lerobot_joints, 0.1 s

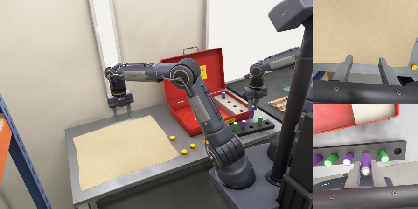R joints -21 5 3 123 -21 62 41, 314 -148 135, 0 0 -100, -11 -99 0, 20. L joints -2 23 -49 66 3 85 -43, 421 514 225, 0 0 -100, -1 -100 0, 50. Torso joints 453. Base. Camera -533 676 826, 82 -28 -50, -37 -93 -8
{"right_j1.pos": -20.8, "right_j2.pos": 4.9, "right_j3.pos": 2.7, "right_j4.pos": 122.9, "right_j5.pos": -21.0, "right_j6.pos": 62.0, "right_j7.pos": 41.1, "right_grip.pos": 18, "left_j1.pos": -2.0, "left_j2.pos": 22.9, "left_j3.pos": -49.2, "left_j4.pos": 65.9, "left_j5.pos": 2.8, "left_j6.pos": 84.8, "left_j7.pos": -43.3, "left_grip.pos": 46, "t1.pos": 452.9, "forward.pos": 0.0, "left.pos": 0.0, "turn_left.pos": 0.0}

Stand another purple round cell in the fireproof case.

{"right_j1.pos": -18.5, "right_j2.pos": 9.8, "right_j3.pos": 1.4, "right_j4.pos": 113.2, "right_j5.pos": -20.9, "right_j6.pos": 65.5, "right_j7.pos": 34.8, "right_grip.pos": 0, "left_j1.pos": -2.0, "left_j2.pos": 23.0, "left_j3.pos": -49.2, "left_j4.pos": 65.8, "left_j5.pos": 2.8, "left_j6.pos": 84.8, "left_j7.pos": -43.3, "left_grip.pos": 46, "t1.pos": 452.9, "forward.pos": 0.0, "left.pos": 0.0, "turn_left.pos": 0.0}
